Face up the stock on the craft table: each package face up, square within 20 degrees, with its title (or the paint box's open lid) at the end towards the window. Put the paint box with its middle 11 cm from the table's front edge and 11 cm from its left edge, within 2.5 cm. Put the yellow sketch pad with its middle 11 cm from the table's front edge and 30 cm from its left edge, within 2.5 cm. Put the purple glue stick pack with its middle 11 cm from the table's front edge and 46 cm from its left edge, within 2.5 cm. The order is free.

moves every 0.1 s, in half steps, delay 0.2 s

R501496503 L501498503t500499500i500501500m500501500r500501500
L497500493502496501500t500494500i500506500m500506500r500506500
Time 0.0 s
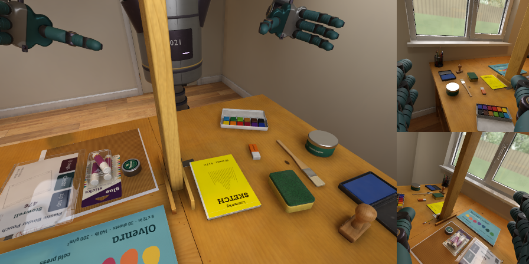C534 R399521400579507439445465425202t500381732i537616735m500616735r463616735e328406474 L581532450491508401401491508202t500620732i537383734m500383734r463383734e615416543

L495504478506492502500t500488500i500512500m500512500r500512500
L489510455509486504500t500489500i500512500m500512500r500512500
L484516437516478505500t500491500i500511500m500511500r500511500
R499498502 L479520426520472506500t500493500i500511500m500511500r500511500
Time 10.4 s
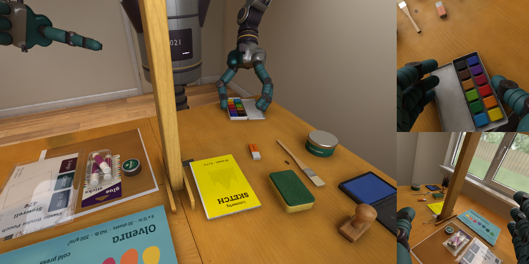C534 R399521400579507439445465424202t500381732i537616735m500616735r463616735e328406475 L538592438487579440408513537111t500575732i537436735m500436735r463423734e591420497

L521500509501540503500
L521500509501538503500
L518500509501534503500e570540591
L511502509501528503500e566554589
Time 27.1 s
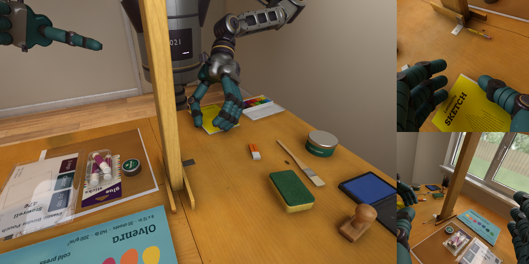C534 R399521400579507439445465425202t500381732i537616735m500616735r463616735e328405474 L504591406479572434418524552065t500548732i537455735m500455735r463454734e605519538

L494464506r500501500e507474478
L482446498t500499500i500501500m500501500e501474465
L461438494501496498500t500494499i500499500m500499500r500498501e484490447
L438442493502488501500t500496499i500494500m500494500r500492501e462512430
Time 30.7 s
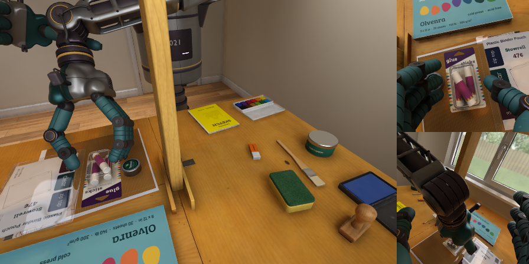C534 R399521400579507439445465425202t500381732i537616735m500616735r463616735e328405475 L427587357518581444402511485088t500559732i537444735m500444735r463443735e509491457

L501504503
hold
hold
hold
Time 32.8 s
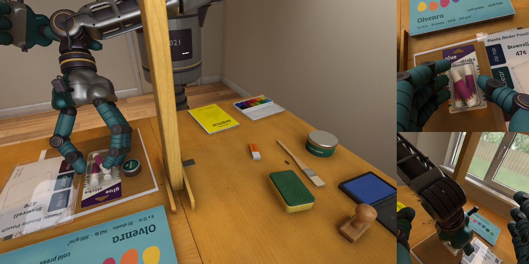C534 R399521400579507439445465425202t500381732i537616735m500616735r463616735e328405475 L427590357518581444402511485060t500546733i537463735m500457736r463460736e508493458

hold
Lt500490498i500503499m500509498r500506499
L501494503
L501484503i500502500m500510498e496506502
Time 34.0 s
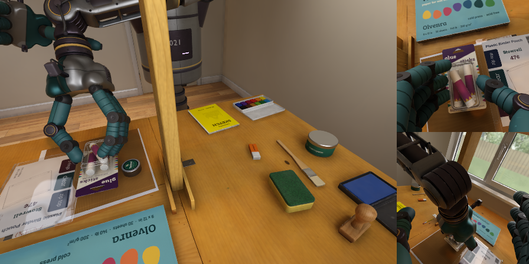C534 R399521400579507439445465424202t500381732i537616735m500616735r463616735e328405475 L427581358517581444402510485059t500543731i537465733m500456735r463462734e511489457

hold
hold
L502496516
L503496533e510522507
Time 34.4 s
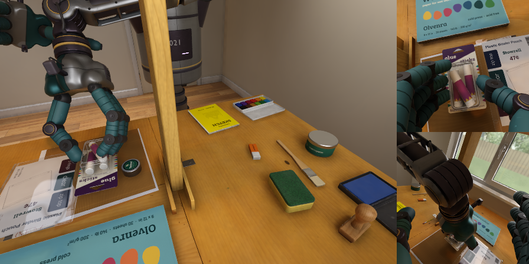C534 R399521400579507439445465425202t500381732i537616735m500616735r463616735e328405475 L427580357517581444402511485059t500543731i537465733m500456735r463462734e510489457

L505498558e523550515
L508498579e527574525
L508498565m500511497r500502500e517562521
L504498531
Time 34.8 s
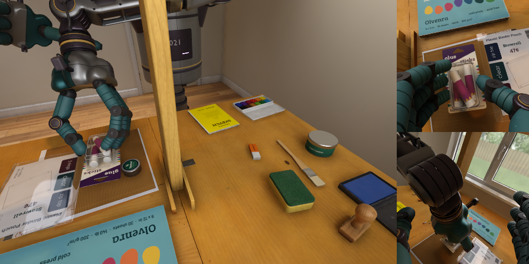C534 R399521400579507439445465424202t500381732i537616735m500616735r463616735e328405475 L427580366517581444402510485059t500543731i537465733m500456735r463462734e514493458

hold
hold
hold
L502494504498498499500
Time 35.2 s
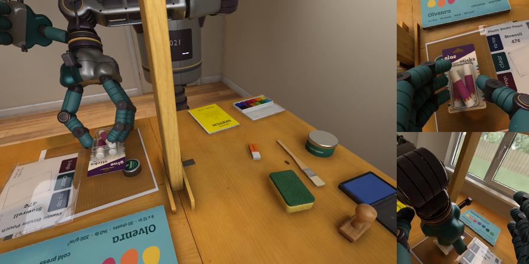C534 R399521400579507439445465424202t500380732i537616735m500616735r463616735e328405475 L428580371517581444402510485059t500543731i537465733m500456735r463462734e518501461

R502496504
R502502501
R502510501e498520496 L501496503500500500500e496508499
R501518503e498528499 Le498514496
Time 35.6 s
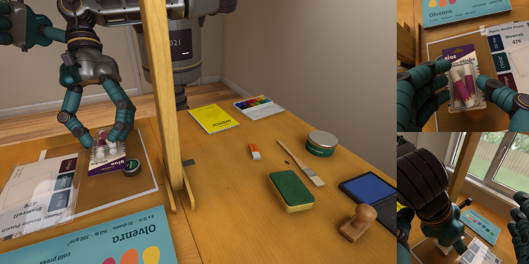C534 R399521400579507439445465424202t500380732i537616735m500616735r463616735e328405475 L428580372518581444402510484059t500543731i537465733m500456735r463462734e517501461

R501526503e498534499 L501496503e499520494
R501528503e499540497 Le497520493
R502532504e499544497 Le497520493
R502536504e499546497 Le497522493
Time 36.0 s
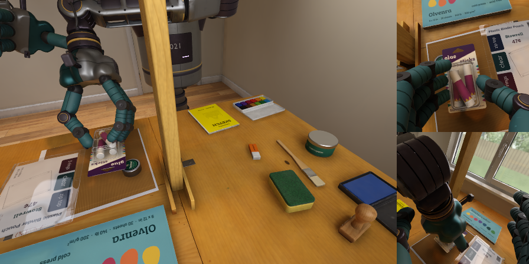C534 R399526400579507439445465424202t500380732i537616735m500616735r463616735e328409475 L428580372518581444402510484059t500543731i537465733m500456735r463462734e518503460

R501536503e498546496 Le497522493
R501536503e498546496 Le494520494
R501532503e499542497 Le494518494
R502526504e499536497 Le494518494
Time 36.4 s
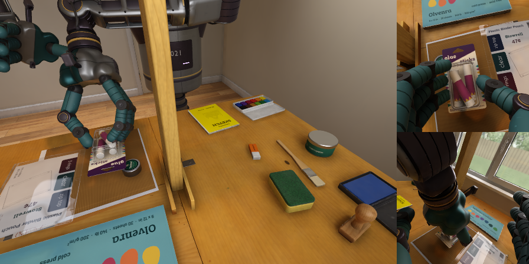C534 R399535400579507439445465425202t500380732i537616735m500616735r463616735e328418475 L428580372517581443402510484059t500543731i537465733m500456735r463462734e518507459

R502520504e499528497 Le495514497
R501512503e499522497 L502496501
hold
R502498501
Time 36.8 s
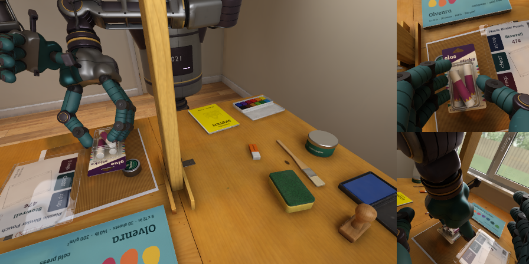C534 R399541400579507439445465425202t500380732i537616735m500616735r463616735e328424475 L428580372518581444402510484059t500543731i537465733m500456735r463462734e519511458

hold
R502498504
hold
L501496506
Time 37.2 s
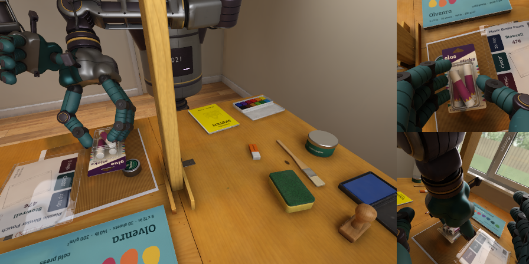C534 R399541400579507439445465425202t500380732i537616735m500616735r463616735e328425475 L428580372518581444402511484059t500543731i537465733m500456735r463462734e518511458

L504496538e508516505
L509498582e520550518
L520500609e528580530
L532502612500498500500e528588537
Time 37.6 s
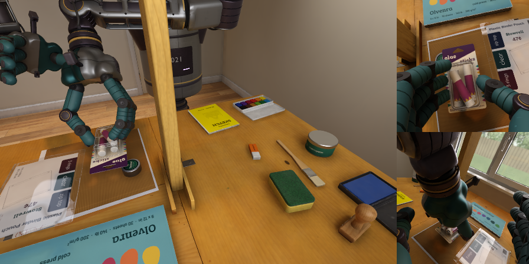C534 R399541400579507439445465424202t500380732i537616735m500616735r463616735e328425475 L428580376517581444402510484059t500543731i537465733m500456735r463462734e519512458

Rt500508503 L548504605e536580540
Rt500513506 L560508599498498496500e546570542
Rt500515507 L579510585e559554541
Rt500527513 L591508576t500490498m500509498r500503499e594542547
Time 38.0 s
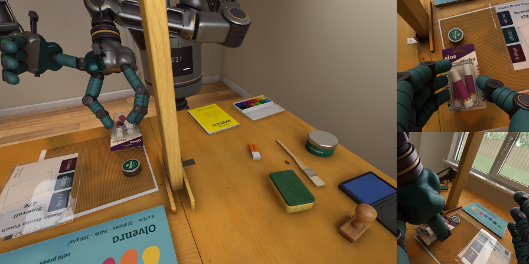C534 R400541401580507441446466423202t500365724i537617735m500617735r463617735e328425475 L436580397517582445402509483059t500543731i537465733m500456735r463462734e528528466

Rt500539518 L602508567487514501500e632534557
Rt500550524 L608510558e671528571
Rt500549520 L599512550e665520572
Rt500505502 L578516534
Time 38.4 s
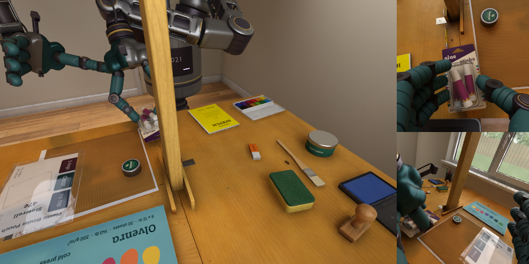C534 R398542401579508439444468424202t500372728i537617735m500617735r463617735e328425475 L453582411526584453405515474059t500543731i537465733m500455735r463462734e533536470

R500496500t500488496 L549522524
Rt500483494 L528528519
R496498502 L516532513
L511530509
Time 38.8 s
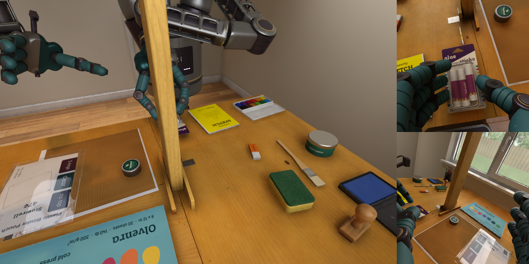C534 R399541400579507439445465424201t500387735i537617735m500617735r463617735e328425475 L467586417518580443402510482059t500542731i537465733m500455735r463462734e558539482

L506518506e501514510
hold
Rt500499500
L502510504501498503500
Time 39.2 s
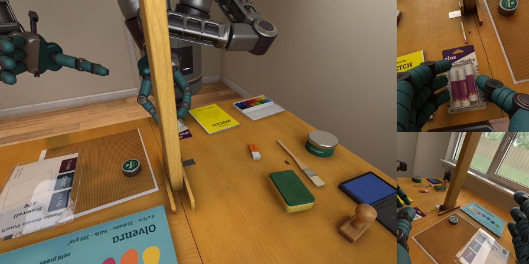C534 R399541400579507439445465425202t500382732i537617735m500617735r463617735e328425475 L468590417519580444402511483059t500543732i537465733m500455735r463462733e560541485

Lt500492498m500508499
Lt500497499m500503499r500501500
Lt500501500m500499500r500499500
Lt500501500i500499500m500499500
Lt500502500i500497500m500498500r500498500
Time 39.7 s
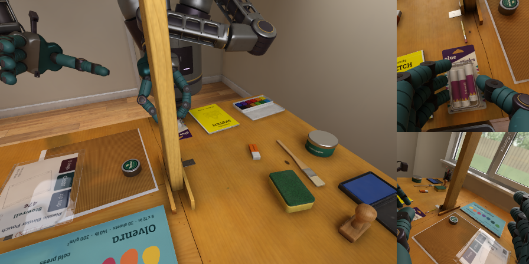C534 R399541400579507439445465425202t500380732i537617735m500617735r463617735e328425475 L468590417520581444402512483060t500543731i537465733m500455735r463462733e559541485

L503508507t500502500i500496500m500498500r500497501
Lt500505500i500494500m500495500r500494501
Lt500511500i500483501m500491500r500485503
Lt500514500i500481501m500489500r500477503
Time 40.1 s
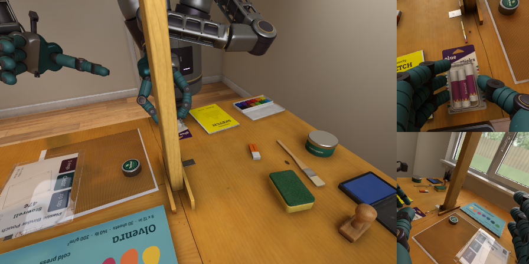C534 R399541400579507439445465425202t500380732i537617735m500617735r463617735e328425475 L468591417520581444402512483064t500546732i537463733m500453735r463461732e559541485

Lt500510501i500486501m500493500r500474504
Lt500505500m500498500r500477503
Lt500502500
Lr500490501
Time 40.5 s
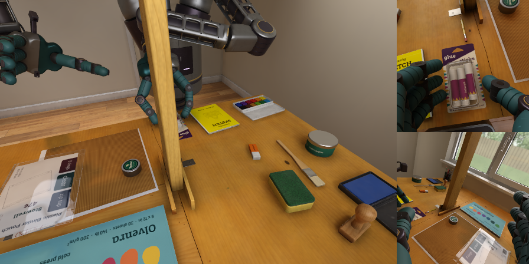C534 R399541400579507439445465425202t500380732i537617735m500617735r463617735e328425475 L468591418520581445402512482087t500558732i537445734m500443735r463447733e559542485

hold
Lr500494502
L504502501r500496502
Lr500497502
L504502501r500498501
L503500502r500498501
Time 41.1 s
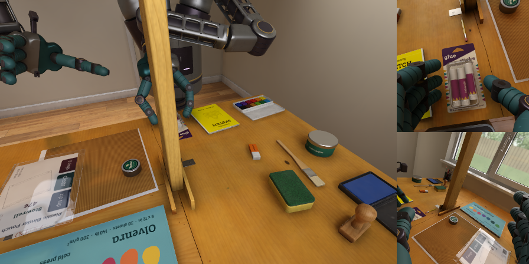C534 R399541400579507439445465425202t500380732i537617735m500617735r463617735e328425475 L468591418520581445402512482088t500559732i537443735m500443735r463438735e559542485

L503486502r500499501
L503468502r500500501
L504442505r500503500
L504424512501500503500r500505499
L503442514
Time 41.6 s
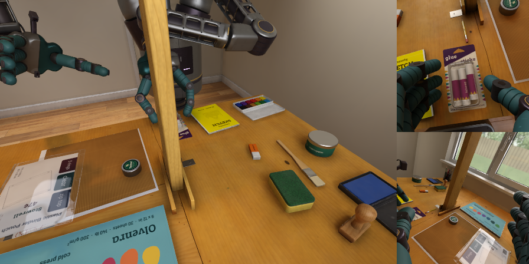C534 R399541400579507439445465424202t500380732i537617735m500617735r463617735e328425475 L468588418519581444402511482088t500559732i537443735m500443735r463438736e559541484

L502474508
L502496501501500498500
hold
L501496503
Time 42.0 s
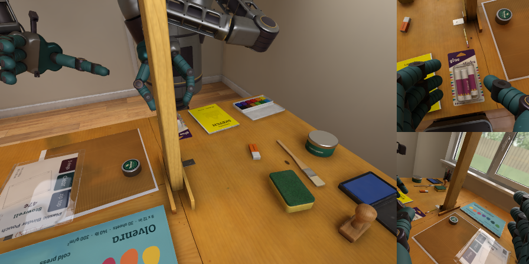C534 R399541400579507439445465425202t500380732i537617735m500617735r463617735e328425475 L469578420518581445402509482088t500559732i537443735m500443735r463442735e560537482

hold
hold
hold
R502492501
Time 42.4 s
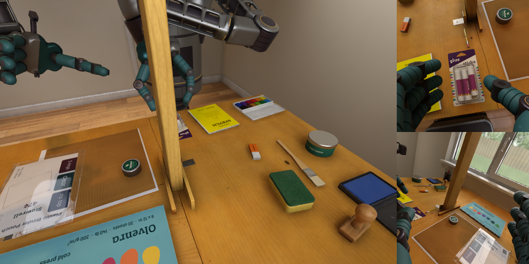C534 R399541400579507439445465425202t500380732i537617735m500617735r463617735e328425475 L469578420518582445402510483088t500559732i537443735m500443735r463442735e560537482

R502488501e499496497 L501498503e500492500
R502482504e498490496 Le501488503
R502476504e498484496 Le502486508
R501472503e498480496 Le501488510
R501468503e499476497 L502498501e502484511
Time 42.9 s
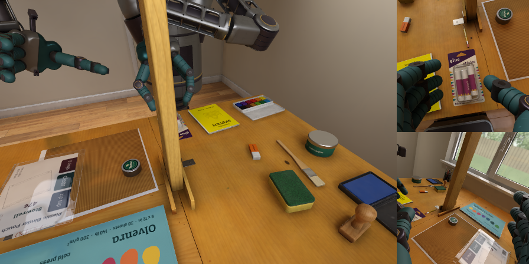C534 R399539400579507439445465425202t500380732i537617735m500617735r463617735e328424475 L469578420518581445402510482088t500559732i537443735m500443735r463442735e560536482

R501464503e499472497 Le502482511
R501460503e499468497 Le503480514
R501456503e499464497 Le502480516
R502454504e499462497 Le503478517
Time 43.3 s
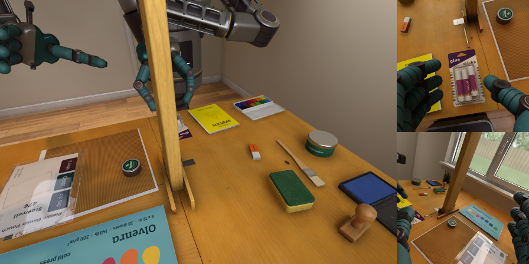C534 R399534400579507439445465425202t500380732i537617735m500617735r463617735e328418475 L469578419519581445402511482088t500559732i537443735m500443735r463442735e560532484

R502452504e499462497 Le503476517
R502452501e499460497 Le503476517
R501450503e499460497 Le502476516
R501450503e499460497 Le501476517
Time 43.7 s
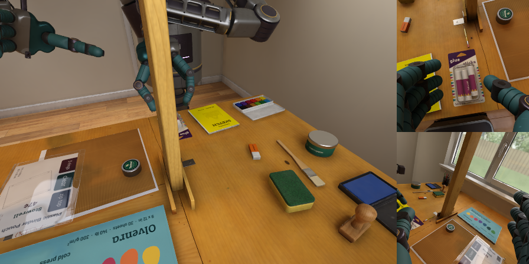C534 R399525400579507439445465425202t500380732i537617735m500617735r463617735e328409475 L469578419519581445402511482088t500559732i537443735m500443735r463442735e561528487

R502452504e499460497 Le501474517
R503454502e498462496 Le501474517
R501456503e498464496 Le501474517
R501456503e498466496 Le502474516
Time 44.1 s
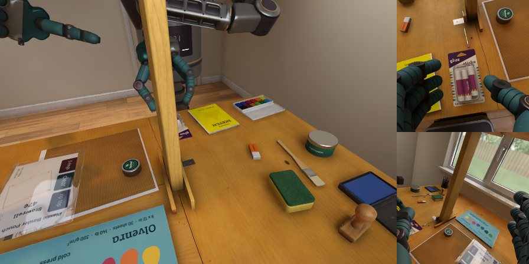C534 R399515400579507439445465425202t500380732i537617735m500617735r463617735e328399475 L469578419519581445402511482088t500559732i537443735m500443735r463442735e561522491

R501460503e498470496 L502496504e500478514
R503464502e501474496 Le500482512
R501468503e501478496 Le501482510
R501472503e499482497 L503494502e500484507
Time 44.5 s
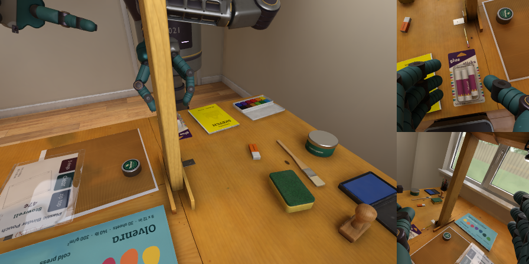C534 R399507400579507439445465425202t500380732i537617735m500617735r463617735e328391475 L469578420519582445402510482088t500559732i537443735m500443735r463442735e561517494

R501478503e498486499 L502494501e499486504
R502484504e499494497 L501494503502500501500e499490502
R502488504
hold
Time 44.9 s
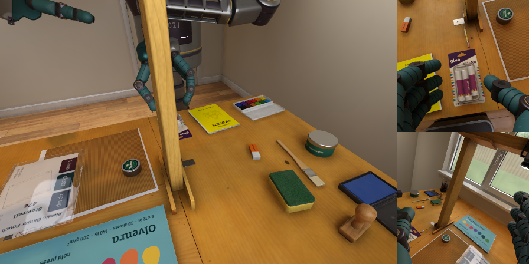C534 R399502400579507439445465424202t500380732i537617735m500617735r463617735e328386475 L469578419519582445402510482088t500559732i537443735m500443735r463442735e561514495

hold
L502496501
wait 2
L507458526503500502500t500505500i500495500m500495500r500496500
R501496503 L513420549508500503500t500511500i500489500m500489500r500490500
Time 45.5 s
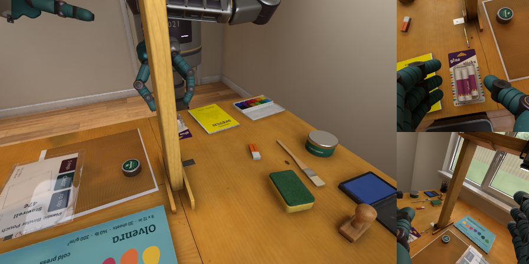C534 R399501400579507439445465425202t500380732i537617735m500617735r463617735e328385475 L469578419518582446402510482088t500559732i537443735m500443735r463442735e561513495

L515404558509500504500t500513500i500487500m500487500r500488500
L513418549509500501500
L510440535507498500500
L506458523506498499500
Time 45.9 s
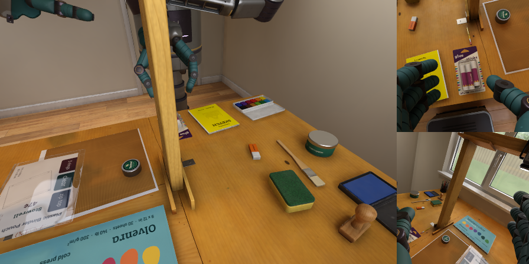C534 R399501400579507439445465424202t500380732i537617735m500617735r463617735e328385475 L471566427516584449402508483106t500568732i537434735m500434735r463434735e565510496

L504478512
hold
hold
hold
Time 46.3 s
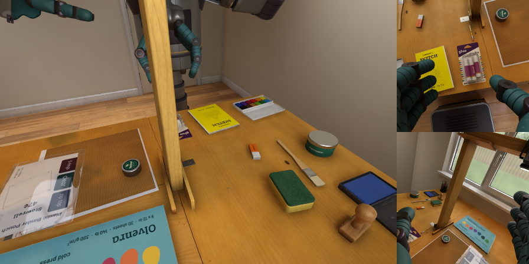C534 R399501400579507439445465424202t500380732i537617735m500617735r463617735e328385475 L472557432515586452402508483114t500572732i537430735m500430735r463430735e565509495

L501496503500500500500
hold
hold
hold
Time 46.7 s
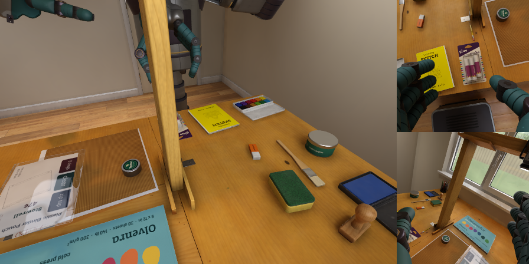C534 R399501400579507439445465425202t500380732i537617735m500617735r463617735e328385475 L472557432516586452402509483114t500572732i537430735m500430735r463430735e565509494

hold
hold
hold
hold
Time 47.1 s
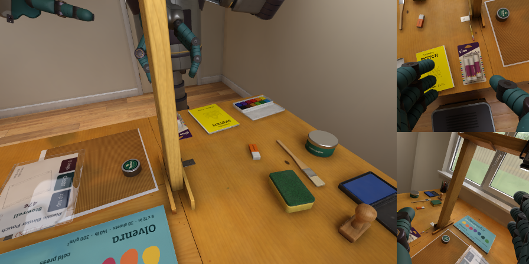C534 R399501400579507439445465425202t500380732i537617735m500617735r463617735e328385475 L472557432516586452402509483114t500572732i537430735m500430735r463430735e565509494

hold
hold
hold
hold
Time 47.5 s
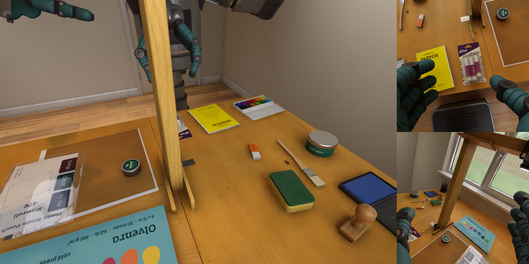C534 R399501400579507439445465425202t500380732i537617735m500617735r463617735e328385475 L472557432516586452402509483114t500572732i537430735m500430735r463430735e565509494

done
